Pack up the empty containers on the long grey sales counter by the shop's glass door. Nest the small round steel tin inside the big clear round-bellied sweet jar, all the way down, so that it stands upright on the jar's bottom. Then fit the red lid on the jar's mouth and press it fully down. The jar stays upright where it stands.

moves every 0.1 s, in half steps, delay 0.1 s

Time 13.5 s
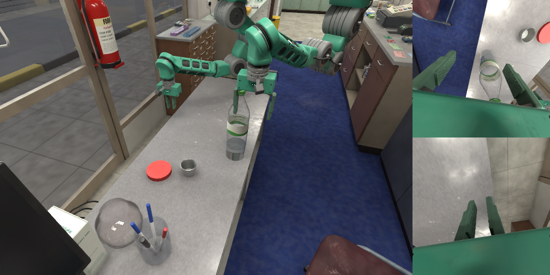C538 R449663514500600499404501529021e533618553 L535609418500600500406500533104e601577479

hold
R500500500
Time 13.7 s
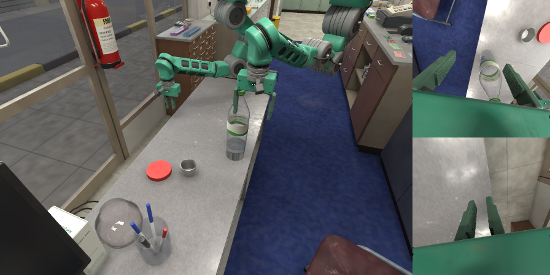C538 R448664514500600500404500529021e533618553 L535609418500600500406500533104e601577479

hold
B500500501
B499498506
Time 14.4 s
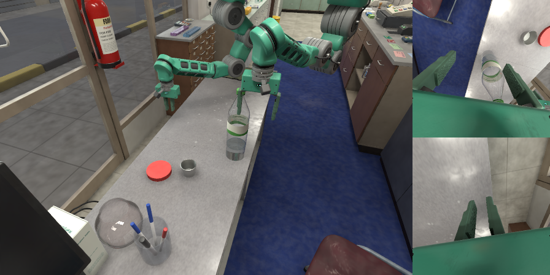C538 R448664508500600500403500524021e530618552 L540609417500600500404500528104e602577481

B496484552
B495482560
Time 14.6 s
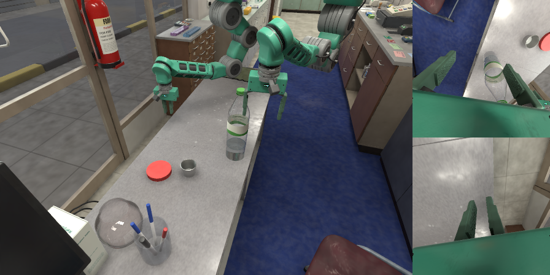C538 R446664501500600500402500517021e527618551 L545609417500600500402500521104e602577484

B495480566
B495479571
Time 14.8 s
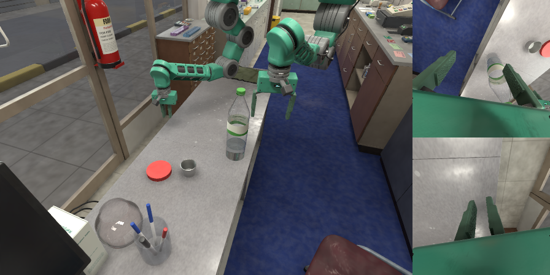C538 R446664491500600500400500508021e521618548 L552609417500600500401500511104e603577489

B495478575
B494476578
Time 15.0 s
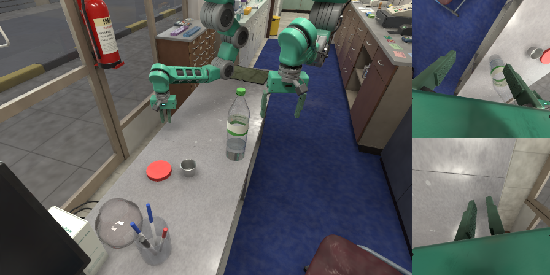C538 R447664480500600500400500497021e516618545 L561609417500600500400500501104e603577494

B494475581
B495476581
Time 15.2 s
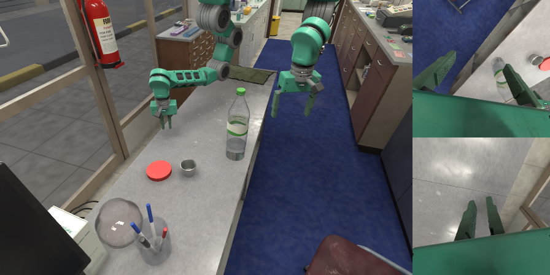C538 R450664467500600500401500485021e510618540 L570609419500600500401500488104e603577500

B495476580
B494477577
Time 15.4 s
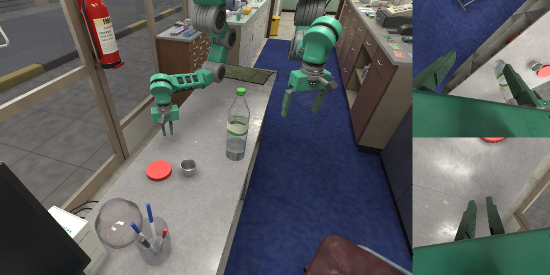C538 R454664455500600500404500473021e505618535 L579609421500600500403500476104e602577507

B494478574
B495479569
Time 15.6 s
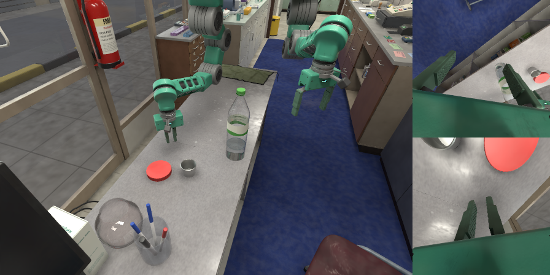C538 R459664444500600500408500462021e500618529 L587609425500600500406500465104e600577512

R501500498 B496481563
B496483556
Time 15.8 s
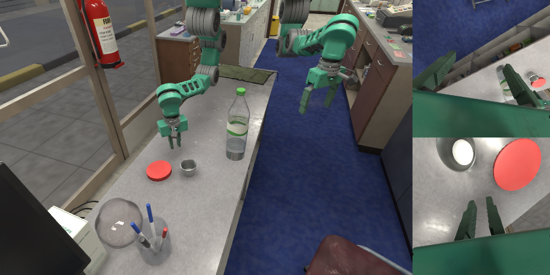C538 R464664434500600500412500453021e497618523 L594609429500600500410500456104e598577517

B496486548
B497488540
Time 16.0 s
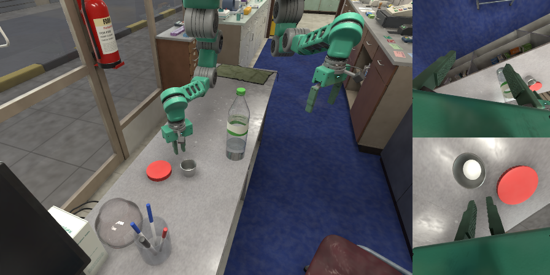C538 R470664427500600500416500446021e494618518 L599609432500600500414500449104e595577521

B497491531
B498494521
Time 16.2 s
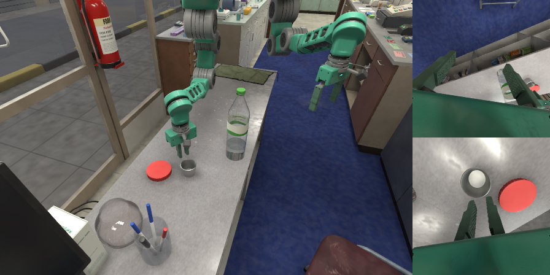C538 R474664423500600500419500441021e493618514 L603609435500600500417500444104e594577524

B499497510
hold
